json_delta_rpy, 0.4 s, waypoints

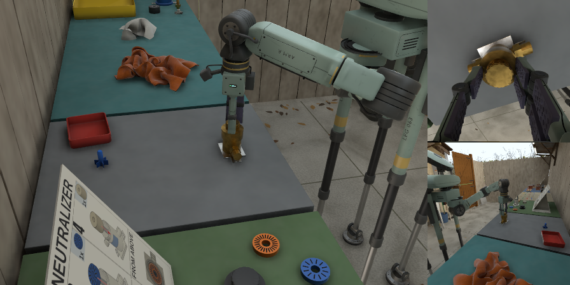R 657 14 941, 0 0 -100, -60 -80 0, 45. Base. Camera 1134 805 1484, -39 -74 -55, -89 46 2

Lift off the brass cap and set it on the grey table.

{"arm": {"position": {"x": 0.0, "y": 0.1, "z": 0.0}, "rotation": {"roll": 0.0, "pitch": 0.0, "yaw": 0.2}, "grip": 0.00}, "base": {"forward": -0.1, "left": 0.0, "turn_left": 0.0}}
